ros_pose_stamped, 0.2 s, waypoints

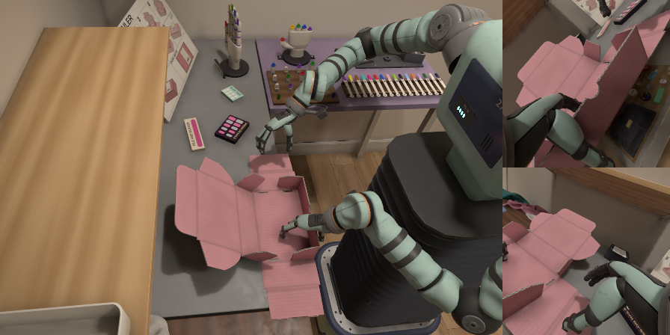R 443 -190 87, 5 38 -92, 99 10 9, 66, tips 12 0 105, 18 79 106, 3 78 105. L 401 48 12, 4 -1 -100, -97 25 -4, 81, tips 14 10 103, 18 -89 104, 3 -89 105. Base. Camera 625 476 837, -11 -62 -77, -99 11 5
right_pose: {position: {x: 0.4433, y: -0.1904, z: 0.0866}, orientation: {x: -0.651, y: -0.733, z: -0.163, w: 0.113}}
right_gripper: {position: 0.0657}
right_thumb: {thumb_x: 0.0124, thumb_y: 0.0002, thumb_z: 0.1047}
right_index: {index_x: 0.0175, index_y: 0.0787, index_z: 0.1055}
right_middle: {middle_x: 0.0030, middle_y: 0.0783, middle_z: 0.1052}
left_pose: {position: {x: 0.4008, y: 0.0480, z: 0.0123}, orientation: {x: -0.612, y: 0.791, z: -0.015, w: 0.014}}
left_gripper: {position: 0.0806}
left_thumb: {thumb_x: 0.0135, thumb_y: 0.0098, thumb_z: 0.1032}
left_index: {index_x: 0.0182, index_y: -0.0893, index_z: 0.1042}
left_middle: {middle_x: 0.0032, middle_y: -0.0894, middle_z: 0.1051}
base: {forward: 0.0000, left: 0.0000, turn_left: 0.000}

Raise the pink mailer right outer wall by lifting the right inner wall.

right_pose: {position: {x: 0.4432, y: -0.2101, z: 0.0777}, orientation: {x: -0.680, y: -0.701, z: -0.185, w: 0.106}}
right_gripper: {position: 0.0713}
right_thumb: {thumb_x: 0.0124, thumb_y: -0.0027, thumb_z: 0.1045}
right_index: {index_x: 0.0175, index_y: 0.0815, index_z: 0.1052}
right_middle: {middle_x: 0.0030, middle_y: 0.0818, middle_z: 0.1051}
left_pose: {position: {x: 0.4011, y: 0.0486, z: 0.0029}, orientation: {x: -0.610, y: 0.792, z: -0.001, w: -0.001}}
left_index: {index_x: 0.0181, index_y: -0.0893, index_z: 0.1045}
left_middle: {middle_x: 0.0052, middle_y: -0.0913, middle_z: 0.1062}
base: {forward: -0.0004, left: 0.0000, turn_left: 0.000}
